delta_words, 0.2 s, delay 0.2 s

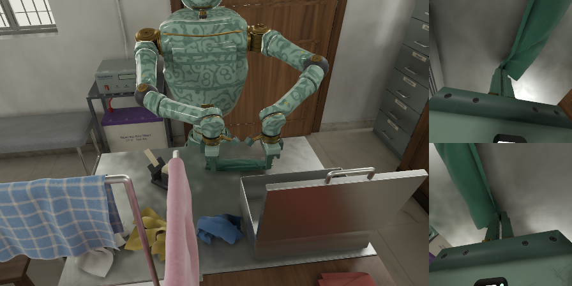R -27 735 850, 0 100 0, -4 0 -100, 6. L 181 736 853, 1 100 0, -10 0 100, 2. Base. Camera 769, -2 59 81, 100 3 0

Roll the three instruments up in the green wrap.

R left 1 down 13 near 1 ccw 3 open 1 L right 1 down 13 cw 4 close 2
